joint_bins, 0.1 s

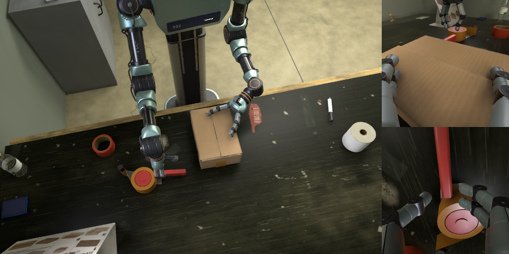R joints 35 5 67 4 -103 12, 592 -281 93, -1 0 -100, 97 -24 0, 39, tips 0 -29 146, 12 27 147, -12 27 147. L joints -11 -3 100 73 -62 1, 461 24 119, 47 -85 -23, -88 -47 -7, 126, tips 0 75 145, 12 -74 147, -12 -75 147. Torso joints 801. Base. Camera 1084 -205 1318, -47 7 -88, 24 97 -5

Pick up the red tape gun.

127 127 120 128 137 126 80 128 128 128 128 128 128 128 128 128 128 128 128 128 128 128 255 128 128 128 128 128 128 128 128 128 128 128 128 128
